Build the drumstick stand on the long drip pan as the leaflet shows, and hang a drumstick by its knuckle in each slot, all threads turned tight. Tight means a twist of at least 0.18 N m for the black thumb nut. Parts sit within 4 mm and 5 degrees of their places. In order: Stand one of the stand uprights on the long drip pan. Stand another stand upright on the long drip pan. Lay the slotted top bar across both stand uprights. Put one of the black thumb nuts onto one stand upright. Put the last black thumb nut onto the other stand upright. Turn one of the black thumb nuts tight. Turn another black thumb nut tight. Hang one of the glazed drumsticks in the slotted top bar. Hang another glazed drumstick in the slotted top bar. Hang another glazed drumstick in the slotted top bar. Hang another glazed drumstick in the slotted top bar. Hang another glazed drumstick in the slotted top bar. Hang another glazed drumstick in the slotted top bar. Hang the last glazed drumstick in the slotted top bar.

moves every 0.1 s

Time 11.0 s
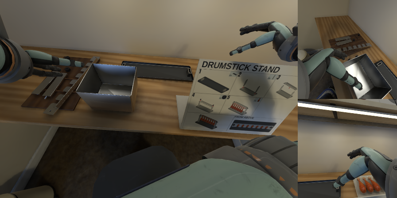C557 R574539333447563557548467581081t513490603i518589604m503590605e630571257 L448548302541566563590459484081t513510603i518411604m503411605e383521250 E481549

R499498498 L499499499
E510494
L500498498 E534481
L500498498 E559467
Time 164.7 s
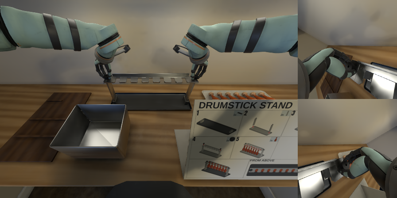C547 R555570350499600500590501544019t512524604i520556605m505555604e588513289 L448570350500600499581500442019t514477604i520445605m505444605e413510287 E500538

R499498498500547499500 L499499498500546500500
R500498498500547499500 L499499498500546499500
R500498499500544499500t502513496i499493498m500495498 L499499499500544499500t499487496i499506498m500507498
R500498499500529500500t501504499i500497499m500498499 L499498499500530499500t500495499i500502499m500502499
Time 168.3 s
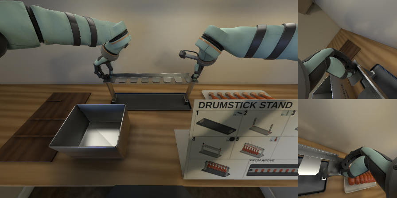C547 R555570350499600500561501579019t512523604i521556606m505554605e599515284 L448570350499600500599501485019t514476604i520445605m506444605e424510291 E500538

R499498499500547499500i498490497m500493497 L499499499500547499500t500483495i498508498m499510497
R499498499500548499500t504518494i498488496m500493497 L500498499500546500500
R500498499500548499500 L500498498499546500500
R500498499500547499500 L499499498499546499500
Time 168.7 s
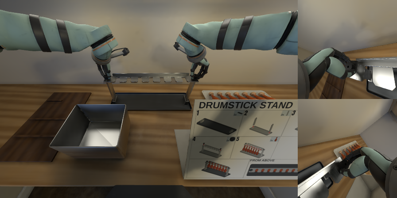C547 R555570350499600500598501520018t512524604i520556605m505553604e583513292 L449570350499600499565500424019t514476604i519445605m505444605e408510284 E500538

R500498499500547499500 L499499499500546499500
R499498498500539500500t502511497i499494499m500497499 L499498499500539499500t499490497i500505498m500505498
R500498498500523500500t500501500i500499500m500499500 L499499499500523499500t499499500i500501500m500501500
R502498499500500499500t500499500i500501500m500501500 L499499499500500499500t500501500i500499500m500499500
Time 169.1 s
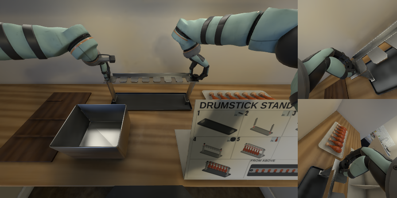C547 R555570350499600500594501465019t512523604i520557606m505553604e572515296 L449570350500600500515500401020t515477604i520445605m504444605e397515278 E500538

R503498499500475500500t500499500i500502500m500502500e515499496 L500499499500475500500t500501500i500498500m500498500
R502499498500459500500t500499500i500503500m500503500 L501499499500459500500t499501500i500497500m500497500
R502499498501454500500t500499500i500503500m500503500 L502499499500454500500t500502500i500497500m500497500
R501499499500453500500t500497500i500503500m500504500 L501498499500453501500t500503500i499496500m500497500
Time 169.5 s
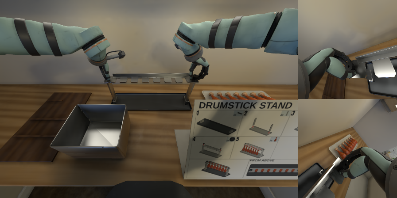C547 R555570351500600500599500516024t512521605i520559606m505556604e582513292 L449570350501600499562499421025t514479604i520442605m504441606e406511284 E500538

R500498499500454500500 L501498499500453501500
R500498499500454501500 L500499499500453501500i500498500m500498500
R500498499500454501500m500502500 L500498499500452501500t499501500
R500498499500454501500t501499500 L500498499501452501500m501499500e539510517
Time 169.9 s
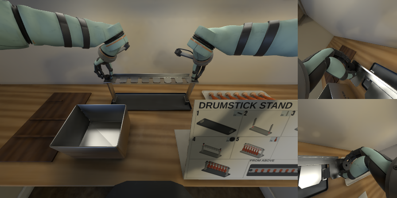C547 R555570351500600500564500577029t512518605i520561606m505559604e597514285 L449570350500600499598499481030t514482604i519439605m504439606e423510291 E500538

R500499498500454501500m500502501 L500499498501453501500m501500500
R500498498500461501500t501506500i500494500m500496501 L500499498500462500500t499495500i500505500m501506500
R500498499501477501500t500506500m500496501 L500498499500478500500
R500498499501491500500i500494500m500495500 L499499499500490500500m500506500
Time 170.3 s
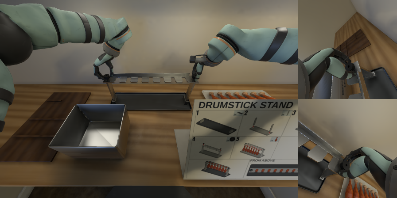C547 R555570350500600500514500599024t513521605i520558606m505558606e608518277 L449569350500600500593500536024t513479604i520442605m506442606e433513295 E500538

R499498499500497500500t500500499i500498500m500494500 Lt499496500i500505500m500501499
R499498499499508501500t500504499i499496499m500498499 L498499498500509500500i500501500m500503499
R499499499499528501500t501512497i499493498m500496498 L499499498500528501500t501490498i500504499m500506498
R499499499500542500500t502520494i499491497m500494496 L499499498500542500500t502483495i499507498m499509497
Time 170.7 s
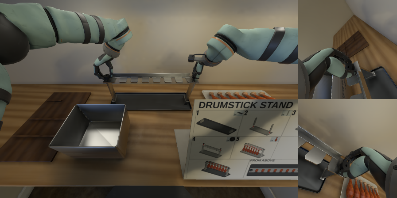C547 R555570350499600500530501595021t512522604i520555606m505555605e605517279 L449569350499600499598501520021t513478605i520444606m506444605e431512293 E500538

R498498499500547499500t503520494i499491497m500492497 L498499499500546499500t501482493i499508497m499510496e465495489
R498498499500547499500i498490497 L498499499500546499500t500481493i499510497m499511496
R499498499500547499500 L499499499500546500500
R500498499500548499500 L500498499500547500500i499509498
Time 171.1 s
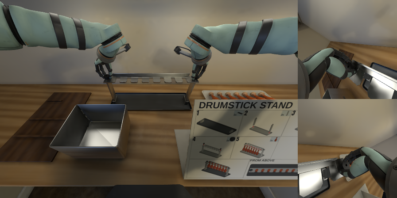C547 R555570351499600500585501553019t512523604i520555605m506555605e591513288 L449570350499600499587500451019t515476604i520446605m505445605e416510288 E500538

R500498499500548499500t504519494 L499498499500547499500
R499498499500547499500 L499499498500546499500
R499498498500546499500 L499499498500546499500
R500498498500538500500t502511497i499495498m500496498e474511513 L499498499500539500500t499490497i499505498m500506498
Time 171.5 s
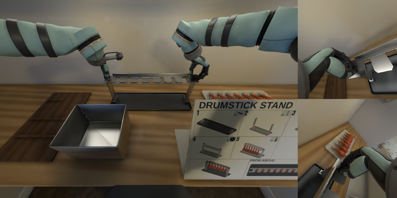C547 R555570350500600500599500484019t512523604i520555605m506555605e575513294 L449570350500600500534500406018t515476604i520446605m504445605e400513280 E500538

R500498499500523500500t500501500i500499500m500499500 L499498499500523500500t500499500i500501500m500501500
R502498498500501500500t500499500i500501500m500501500 L500499499500501499500t500501500i500499500m500499500
R502498498501475500500t500498500i500501500m500501500 L501499499500476499500t500501500i500498500m500498500
R502498498501459500500t500498500i500502500m500502500 L501498499500459500500t500501500i500498500m500498500
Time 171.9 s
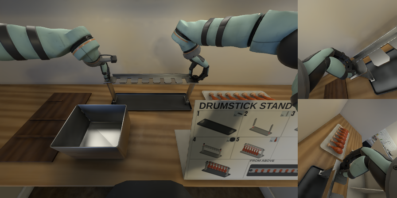C547 R555570351500600500598500481023t512521605i520557606m506556605e575515295 L449570350500600500531499405022t514479604i520444605m504443606e399514280 E500538

R502499499500454500500t500498500i500503500m500503500 L501498499500453501500t500502500i500497500m500497500
R501499499500453500500t500497500i500504500m500504500 L501498499500453501500t500504500i500496500m500496500
R500499499500453500500i500503500e536504485 L501499499500453501500m500497500
R500498499500454500500 L501498499500452501500t500502500
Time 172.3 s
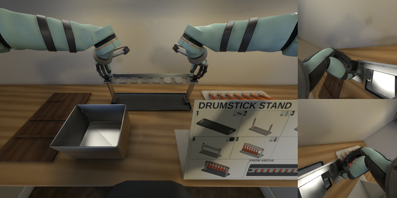C547 R555570351500600500587500550030t512518604i520560605m506560605e589513289 L449570350500600499585499447030t514482604i520440605m504439606e414510287 E500538

R500498499500454500500m500501500 L500498499500452501500i500499500
R500498498500454501500m500501500 L500498499501453501500t499500500m501500500
R500498498500454501500 L500499498501453501500
R501498498500461501500t501506500i500494500m500495500 L500498498500461500500t499495500i500505500m501506500
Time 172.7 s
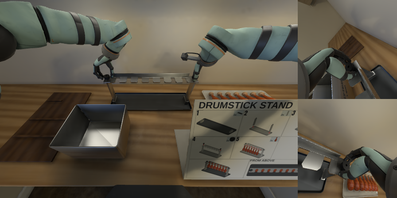C547 R555570350501600500533500594031t512517604i520561606m506561605e604517280 L448570350500600500598500517031t514483604i520439605m505439606e430512293 E500538

R501499499500477501500 L500499499500478500500t499495500
R500499500500491501500i500494500m500495500 L499499499500491501500t499495500i500505500m500506500
Rt500505500i500499500m500495500 L498499498500497500500t500496500i500505500
Rt500499500m500495500 Lt500501500i500505500m500501499
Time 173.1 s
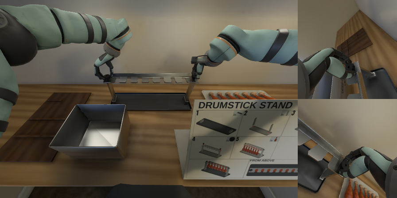C547 R555570351500600500512500599022t513521605i520557606m506556606e609519277 L449570350500600499592500538023t513479605i520444606m506444606e435514295 E500538

R499498498500500500500t500503499i499496499m500498499 Lt500497499i500502499m500503498
Rt501510497i499492498m500496498 Lt501489497i499504498m500506497
Rt501516496i499491498m499495497 Lt501484496i499505498m499508498
Rt501515496 Lt501486496
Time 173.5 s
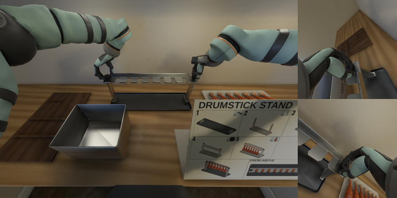C547 R555570350500600500512500599020t513522604i520556606m506554605e609519277 L449570350500600499592500538020t513478604i520446605m506445605e435514295 E500538

Rm500494498
Ri499491497 Lm500508497
R498498498 L498499498t501487497i499506499
Rt501515496 L498499498t501486496i499506498
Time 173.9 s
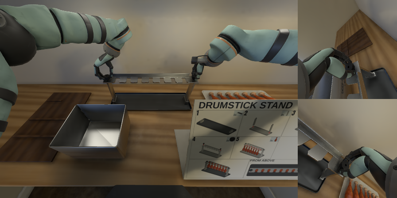C547 R555570350500600500512500599019t512523604i521555605m506554605e609519277 L449570350500600499593500538020t513478604i520446605m505445606e434513295 E500538

R498498499t502515496
Ri498491498 Lt501485496i499506498
Rt502516495
R499498499500502500500t502518494i498489497m499493497 L499499498500502500500t501482495i499508498m499510496
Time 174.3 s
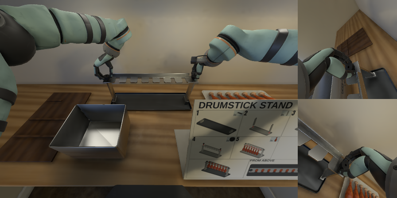C547 R555570350500600500513500599019t512523604i521556606m506554605e608519278 L448570350500600499593500538020t513478604i520446605m505445605e434513295 E500538

R499498499500518500500t503523492i498487496m499490496 L498499498500518500500t502478492i498510497m499512495e488499498
R499498498500536500500t503523491i498486495 L498499498500536500500t502477492
R498498498500544500500t504526490i497485495m499488495 L498499498500544500500t502475490i498512496m500514494
R498498499500547499500 L498498499500546500500t501474490i498513496
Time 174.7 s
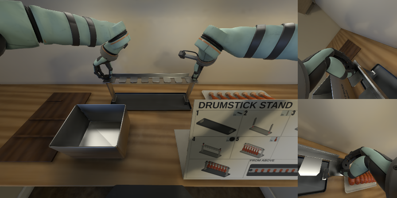C547 R555570350499600500561501579018t511524604i521555605m505553605e600516283 L448570350499600499599501485018t514477604i520446605m505445605e425510292 E500538

R499498499500547499500 L499498499500546499500
R499498499500547499500t506526490m500489495 L500499499500546499500e461505487
R499498499500547499500 L500499498500546499500
R499498499500547499500 L499498498500547499500
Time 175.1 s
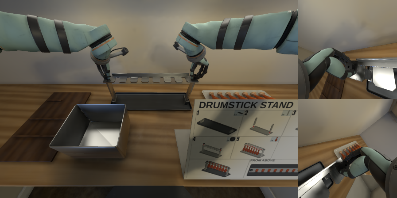C547 R555570350499600500598501520018t512523604i520555606m505553605e584513291 L448570349500600499565500424018t514477604i520446605m505445605e409511285 E500538

R500498498500547499500 L499499499500547500500
R500498498500545500500t504521492i498488496m500491496 L499499499500544500500t500479493i499510497m499511496
R500498498500532500500t501508498i499495499m500497499 L499498498500531499500t500492498i500504499m500504499
R500498499500513500500t500499500i500501500m500501500 L499498499500513499500t500501500i500499500m500499500
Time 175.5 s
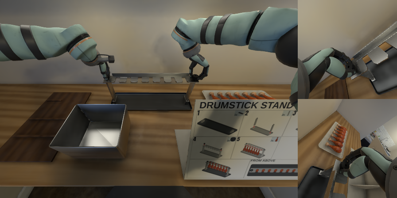C547 R555570350500600500594500465019t512523604i520556606m505554605e572514295 L448569349499600500516500401020t515478604i520446605m505445606e396515277 E500538

R501498498500487500500t500499500m500501500 L500499499499488499500t500501500
R502498498500465500500t500499500i500502500m500502500e522497493 L501499499499465500500t499501500i499498500m500498500
R502498498500455500500t500499500i500502500m500502500 L502499498500455500500t500501500i499498500m500498500
R502499499500454500500t500496500i500505500m500506500 L502498499501453501500t500504500i499495500m500495500
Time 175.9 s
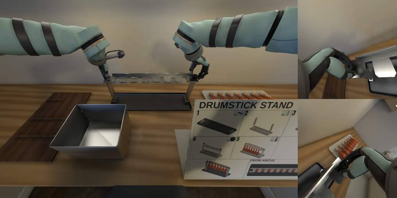C547 R555570350500600500599500516025t512520605i520559606m505556605e580513293 L448570349501600499562499421025t514480604i520443606m505442606e403512282 E500538

R500499499501454500500t500496500i500504499 L501498499500453501500i500495500
R499498499501454500500i500502500 L500498499500453501500t499503500
R500498499500454500500t501499500e536510485 L500499499500453501500t499501500i500499500m500499500
R501498499499454501500 L500499499501452501500t499500500
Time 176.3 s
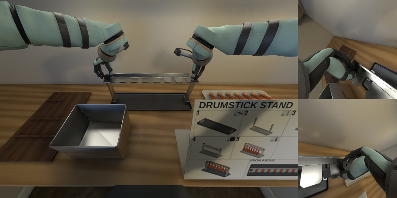C547 R554570350501600500564500577031t512517605i520562606m505561605e595514286 L448570350500600499598500481032t513483604i520439606m505439606e420510290 E500538

R501499499500454501500 L500498499501453501500
R500499498500455501500t500503500i500496500m500498500 L500498499500455501500t500497500i500503500m500503500
R500498498500469501500t500506500i500493500m500495500 L500499498500469500500t500495500i500506500m500506500
R500498499501485501500 L500499498500485500500t500495500
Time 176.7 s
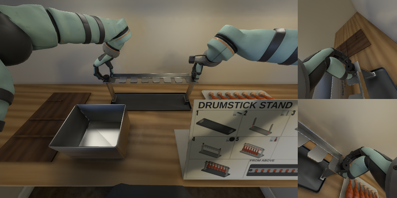C547 R554570350500600500515500599025t513520605i520557606m505558605e607519278 L448570350500600500593500536025t513480604i520442606m505442606e432513294 E500538

Rt500505500i500498499m500495500 Lt500495500i500506500m500506500
R498498499500501500500t500499500m500495500 L498499498500501500500t499500500i500502500m500501500
R499499499499518500500t501508498i499493498m500497499 L498499498500518500500t501491498i500505499m500505498
R500499499499536500500t502518494i499488497m500493496 L499499499500537500500t502480494i499509497m499509496
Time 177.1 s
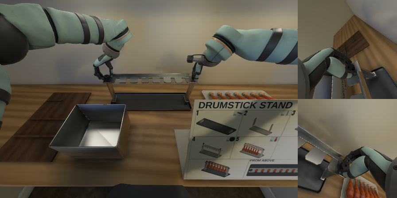C547 R554570350500600500523500597022t513521605i520556605m505555606e607519279 L448570350500600499596501527022t513479605i520445606m505444606e432513294 E500538

R499498499500545500500t503527490i498485496m500490495 L499499499500545500500t502473490i498512495m499513494e469494490
R498498499500547500500t504526490i498485496 L498499499500546499500
R498498499500548499500i497485495m500490496 L498498499500546499500t501475490i498513495m500514494
R499498498500548499500 L499498498500546499500i499513496
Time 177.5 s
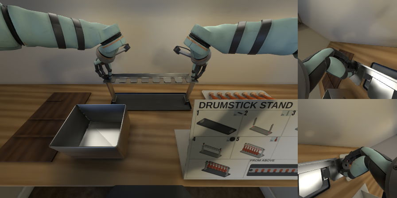C547 R555570350499600500585501553018t511524604i521555606m506554604e593514287 L448570350500600499587500451018t516476604i519446605m505446605e418510288 E500538

R499498498500547499500t505525490i497485495 L499498498500546499500t499475490m500513495
R500498499500547499500 L499498499500547500500
R500498499500548499500 L499499499500547500500
R499498498500545499500t505521493i498488496m499492497 L499499499500544499500t498480493i498510497m500510496
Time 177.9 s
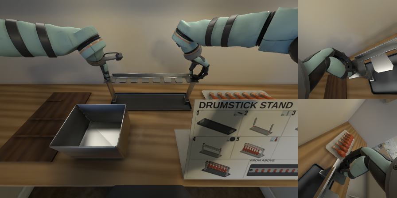C547 R555570350500600500599500484018t511524604i521555606m506554605e577514294 L449570350499600500534500406018t516476604i520446605m505446605e401512281 E500538

R499498498500531500500t502508498i499495499m500497499 L498498499500531499500t499492498i499504499m500504499
R500498499500513500500t500499500i500501500m500501500 L499498499500513499500t500501500i500499500m500499500
R501498499500488500500t500499500 L500499499500488500500m500498500
R502498498500465500500t500498500i499502500m500502500e522497493 L500499499500466500500t498502500i500499500m500497500
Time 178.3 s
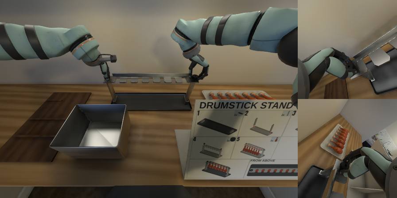C547 R555570350500600500598500481022t511521604i521557606m506556605e573514295 L449570350500600500531500405022t518479604i520444605m505444605e398514278 E500538

R502498498501455500500t500498500i499502500m500502500 L501498498500455500500t498502500i500498500m500497500
R501499499501454500500t500496500i500505500m500505500 L501498499500453500500t499504500i500495500m500495500
R500499499500454500500t501496500i500505500m500506500 L500499499500453501500t498503500i500495500
R500498499500453500500t501497500i500503499m500503500 L500499499500453501500t497503500i500496500
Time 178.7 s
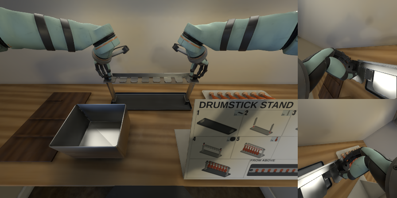C547 R555570350500600500587500550031t511517604i521561606m506561605e587512290 L448570349500600499585499448030t515483604i520439605m505439605e412510286 E500538

R500498499500454501500t501499500 L500498499500453501500t497501500i500499500m501499500
R500498498500454501500t501500500 L501498499500453501500t498500500
R500498498500454501500 L501498499500454501500
R501499499500456500500t501502500i499499500m500498500 L500499498500456501500t500497500i500503500m500502500
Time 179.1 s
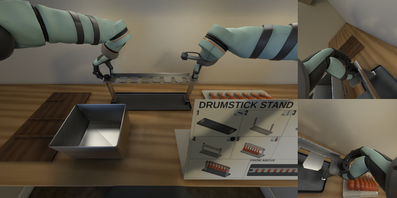C547 R554569350500600500534500594032t512517604i521561605m506561605e602516281 L448569350500600499599500517031t513483604i520439605m506439605e428511293 E500538

R501499499500469500500t501505500i499496500m500496500 L500499498501469500500t500495500i500506500m500505500
R500498499500485501500m500496500 L499499499501485500500t500495500m500505500
R498498499500495501500t500504500i500496500m500496500 L498499499500495500500t500495500i500506500m500505500
R498498499500501501500t500503500i500496500m500496500 L498499498500501500500t500496500i500506500
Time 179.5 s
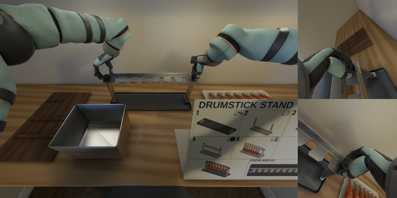C547 R554569350500600500512500599023t513521604i520558605m506557605e608518277 L448569350500600500593500538022t513479605i521445606m506443606e434513295 E500538

R499499499500520501500t500503500i500501500m500501500 L498499498500520500500t500496499i499503499m500503499e488499499
R500499499500541500500t501506499i500498500m500497499 L499499499500541500500t501486496i498507498m500507497
R498498499500551499500t502515495i499494498m499494497 L498499499500551500500t501476491i498511496m499510495
R497498499500551499500t503523492i499488497m499489496 L498499498500550499500t500474490i498513495m499511495
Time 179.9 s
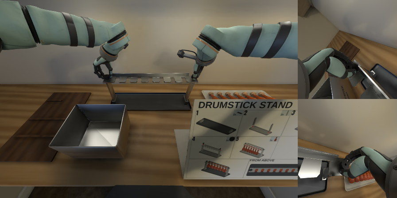C547 R554570350499600500566501575019t512524604i520557605m505555604e599515284 L448570350499600500598501479018t517477604i520445606m505446604e424510291 E500538

R498498499500533499500t504524491i498488496m499489496 L499498498500533499500t498474490i498515495m499512495
R499497499500513499500i498486496m500489496 Lt495475490m500511496
Rt505523491m500488496 L501498499500502500500
Lt492475490m501509496
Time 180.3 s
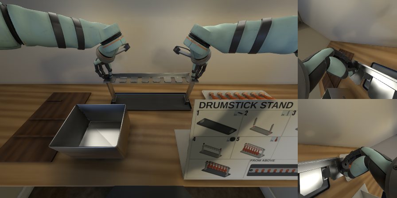C547 R555570350500600500580500560018t511525604i520557605m505554605e592513287 L448570350500600500592500460017t519476604i520445606m504447605e418509288 E500538

hold
hold
R499498499500517500500 L499498498500518500500t492475490
R499498499500532500500t506524491 L499498499500533500500
